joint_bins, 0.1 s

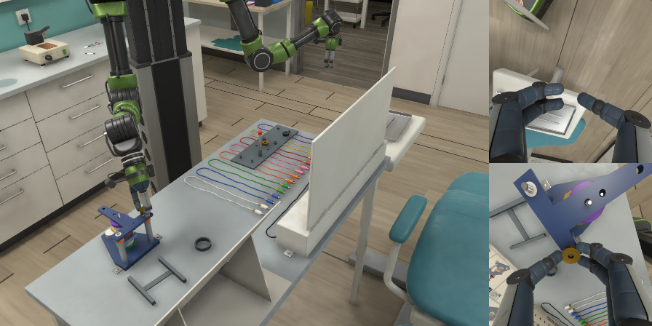R joints 20 12 97 11 -70 164, 577 -376 139, 0 0 -100, -100 7 0, 19, tips 0 -19 145, 12 17 146, -12 16 146. L joints 74 13 102 -30 -89 -134, 162 709 181, 0 0 -100, -60 80 -1, 17, tips 0 18 130, 12 -17 131, -12 -16 130. Torso joints 756. Base. Camera 1532 -633 909, -71 44 -55, 55 84 -3

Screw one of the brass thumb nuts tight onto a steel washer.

133 133 122 152 112 87 46 128 128 128 128 129 128 128 129 128 128 128 128 128 128 128 35 128 128 128 128 128 128 128 128 128 128 128 128 128
